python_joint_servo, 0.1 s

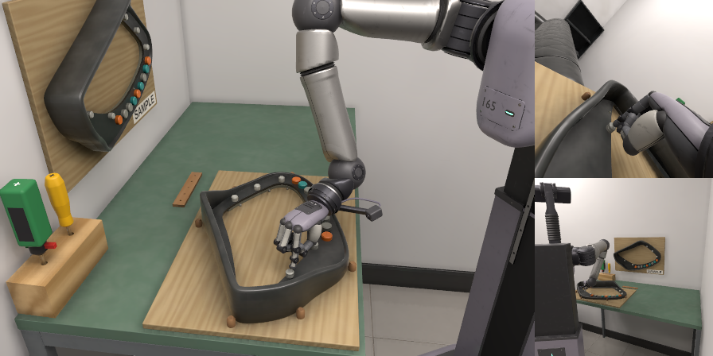R joints 103 18 15 118 -27 68 -20, 460 -50 51, 40 26 -88, 82 32 47, 0, tips 18 37 68, 15 38 104, 5 37 62, -8 34 56. Torso joints 806. Base. Camera 710 541 583, -29 -82 -49, -94 34 -1
arm.servo_j([1.805, 0.315, 0.260, 2.066, -0.473, 1.178, -0.358])
arm.gripper.move(0.000)
arm.move_thumb(0.018, 0.037, 0.068)
arm.move_index(0.015, 0.038, 0.104)
arm.move_middle(0.005, 0.037, 0.062)
arm.move_ring(-0.008, 0.034, 0.056)
torso.move(0.806)
base.move(0.000, 0.000, 0.000)

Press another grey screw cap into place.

arm.servo_j([1.804, 0.313, 0.263, 2.062, -0.471, 1.177, -0.357])
arm.move_thumb(0.017, 0.037, 0.067)
arm.move_index(0.015, 0.039, 0.104)
arm.move_middle(0.005, 0.036, 0.062)
arm.move_ring(-0.008, 0.033, 0.056)
